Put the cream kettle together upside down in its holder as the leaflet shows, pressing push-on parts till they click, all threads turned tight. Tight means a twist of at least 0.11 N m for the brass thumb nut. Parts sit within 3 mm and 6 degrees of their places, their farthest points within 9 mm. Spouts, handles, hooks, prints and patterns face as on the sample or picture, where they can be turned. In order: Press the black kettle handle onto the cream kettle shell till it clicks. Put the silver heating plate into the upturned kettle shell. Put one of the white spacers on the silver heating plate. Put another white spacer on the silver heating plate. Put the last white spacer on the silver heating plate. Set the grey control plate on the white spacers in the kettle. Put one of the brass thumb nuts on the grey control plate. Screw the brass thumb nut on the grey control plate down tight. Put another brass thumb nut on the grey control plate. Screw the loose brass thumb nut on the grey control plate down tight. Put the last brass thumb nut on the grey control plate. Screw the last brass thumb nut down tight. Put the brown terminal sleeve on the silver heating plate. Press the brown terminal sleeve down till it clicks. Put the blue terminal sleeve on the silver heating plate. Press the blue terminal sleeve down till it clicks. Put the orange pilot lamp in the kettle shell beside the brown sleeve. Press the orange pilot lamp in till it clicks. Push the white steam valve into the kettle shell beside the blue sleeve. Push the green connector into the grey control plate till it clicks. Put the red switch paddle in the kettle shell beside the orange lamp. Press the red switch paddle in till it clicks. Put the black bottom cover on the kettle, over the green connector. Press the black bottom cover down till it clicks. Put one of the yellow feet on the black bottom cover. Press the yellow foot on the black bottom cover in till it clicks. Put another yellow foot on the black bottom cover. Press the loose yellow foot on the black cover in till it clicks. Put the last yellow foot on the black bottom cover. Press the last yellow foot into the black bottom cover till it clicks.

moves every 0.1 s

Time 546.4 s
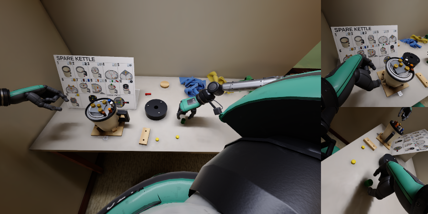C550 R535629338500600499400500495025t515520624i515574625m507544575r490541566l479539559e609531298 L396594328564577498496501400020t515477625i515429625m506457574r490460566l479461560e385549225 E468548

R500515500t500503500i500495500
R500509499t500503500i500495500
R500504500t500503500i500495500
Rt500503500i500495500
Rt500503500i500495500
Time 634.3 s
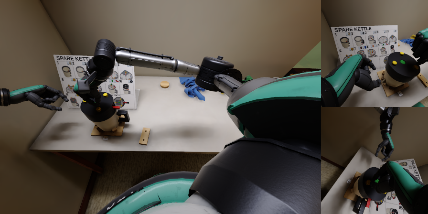C550 R437585322500600501400500508000t515540624i517551625m507543569r490541561l479540555e544553331 L396594328564577498496501400020t515477625i515429625m506457574r490460566l479461560e385549225 E468548

R511489501t500490501i499510501m500500502r500500502l500500502
R519484502t500479501i498523501m499500505r500498503l500499504
R526482503t500476501i499526500m499500505r500498503l501499504
R533481504t500483500m500500502r500499503
R537479505i500508499m500500501
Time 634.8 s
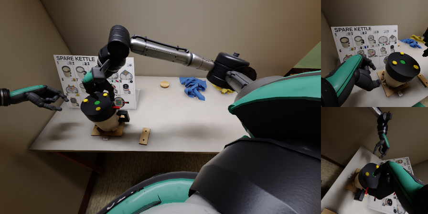C550 R450576324500600501400500509030t515516625i515578626m506543573r490539565l479539559e554550331 L396594328564577498496501400020t515477625i515429625m506457574r490460566l479461560e385549225 E468548

R536480504m500500501
R533481504r500501501
R528484503
R523486503
R518490502
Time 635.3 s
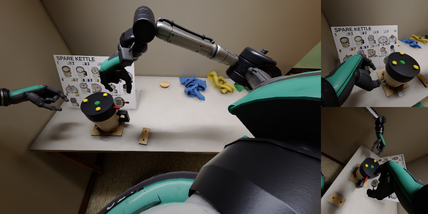C550 R465567326500600501400499508032t515514625i515579625m506543574r490540566l479539560e568546329 L396594328564577498496501400020t515477625i515429625m506457574r490460566l479461560e385549225 E468548

R513493502
R507496501
hold
hold
hold
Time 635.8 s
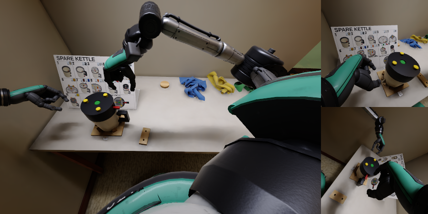C550 R467566326500600501400500508032t515514625i515579625m506543574r490540566l479539560e572545328 L396594328564577498496501400020t515477625i515429625m506457574r490460566l479461560e385549225 E468548

hold
hold
hold
hold
hold
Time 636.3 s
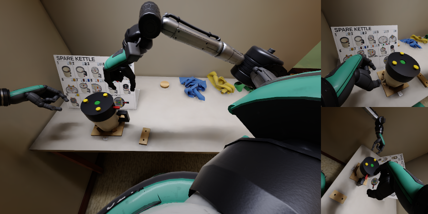C550 R467566326500600501400500508032t515514625i515579625m506543574r490540566l479539560e571545328 L396594328564577498496501400020t515477625i515429625m506457574r490460566l479461560e385549225 E468548

hold
hold
hold
hold
hold
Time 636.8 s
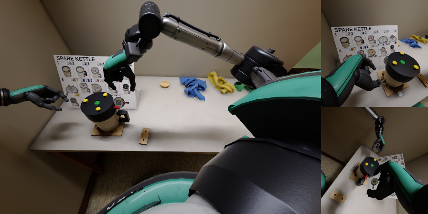C550 R467566326500600501400500508032t515514625i515579625m506543574r490540566l479539560e571545328 L396594328564577498496501400020t515477625i515429625m506457574r490460566l479461560e385549225 E468548

done
